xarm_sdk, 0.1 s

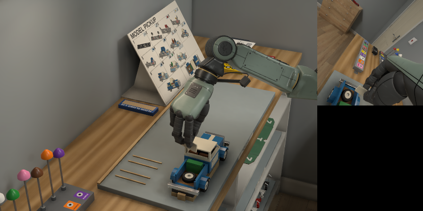R 427 395 170, 11 6 -99, 5 100 7, 0, tips 20 48 148, 31 65 150, 8 65 149, -13 52 67. Camera -189 1365 937, 51 -70 -50, -81 -59 -2
arm.set_servo_cartesian([426.8, 395.4, 170.1, 176.3, 5.9, 176.9])
arm.set_gripper_position(0)
arm.move_thumb(19.7, 47.6, 148.2)
arm.move_index(30.6, 64.7, 149.9)
arm.move_middle(7.7, 65.0, 149.3)
arm.move_ring(-13.5, 52.1, 66.9)

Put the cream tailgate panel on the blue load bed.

arm.set_servo_cartesian([409.7, 432.4, 144.0, 175.6, 6.0, 187.3])
arm.move_thumb(22.7, 72.0, 138.2)
arm.move_index(27.8, 51.9, 144.8)
arm.move_middle(6.9, 54.2, 144.2)
arm.move_ring(-13.5, 52.1, 66.8)
